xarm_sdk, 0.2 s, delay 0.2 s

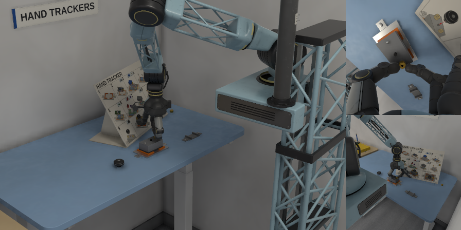R 552 115 907, -1 0 -100, 81 -59 -1, 11, tips 0 -21 158, 30 124 157, 0 14 160, -30 118 162. Base. Camera -758 1565 1791, 60 -71 -38, -77 -64 0
arm.set_servo_cartesian([551.5, 115.0, 907.1, -179.6, 0.1, 53.8])
arm.set_gripper_position(63)
arm.move_thumb(0.0, -20.7, 158.2)
arm.move_index(30.3, 124.3, 157.3)
arm.move_middle(0.0, 13.9, 160.0)
arm.move_ring(-30.3, 118.4, 162.4)
base.move(0.0, 0.0, 0.0)

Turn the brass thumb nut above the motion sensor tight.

arm.set_servo_cartesian([551.8, 114.8, 905.4, -179.8, 0.1, 15.1])
arm.set_gripper_position(0)
arm.move_thumb(0.0, -15.8, 155.4)
arm.move_index(30.3, 113.8, 165.5)
arm.move_middle(0.0, 7.6, 156.4)
arm.move_ring(-30.3, 116.6, 163.9)
